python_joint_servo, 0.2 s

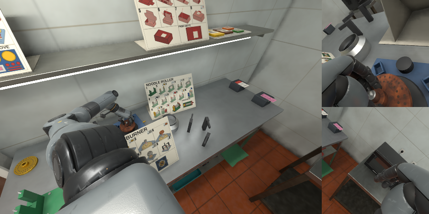R joints 45 99 -13 100 -85 83 -159, 512 -329 586, 0 0 -100, 100 0 0, 96, tips 17 -13 122, 29 106 123, 6 107 125, -18 107 121. L joints -29 58 23 66 107 -70 -91, 229 666 83, -1 0 -100, -81 59 1, 24, tips 17 -26 123, 25 -66 125, 6 -66 124, -13 -40 61. Torso joints 858. Base. Head 54 43. Camera 100 69 768, 42 60 -68, 81 -58 0
right.servo_j([0.791, 1.733, -0.231, 1.746, -1.489, 1.444, -2.777])
right.gripper.move(0.096)
right.move_thumb(0.017, -0.013, 0.122)
right.move_index(0.029, 0.106, 0.123)
right.move_middle(0.006, 0.107, 0.125)
right.move_ring(-0.018, 0.107, 0.121)
left.servo_j([-0.513, 1.017, 0.410, 1.152, 1.871, -1.228, -1.596])
left.gripper.move(0.024)
left.move_thumb(0.017, -0.026, 0.123)
left.move_index(0.025, -0.066, 0.125)
left.move_middle(0.006, -0.066, 0.124)
left.move_ring(-0.013, -0.040, 0.061)
torso.move(0.858)
base.move(0.000, 0.000, 0.000)
head.move(0.951, 0.749)

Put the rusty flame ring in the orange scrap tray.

right.servo_j([0.779, 1.741, -0.226, 1.746, -1.482, 1.436, -2.781])
left.servo_j([-0.592, 1.039, 0.473, 1.245, 1.890, -1.234, -1.540])
left.gripper.move(0.009)
left.move_thumb(0.021, -0.060, 0.110)
left.move_index(0.023, -0.046, 0.118)
left.move_middle(0.006, -0.049, 0.117)
left.move_ring(-0.013, -0.040, 0.058)
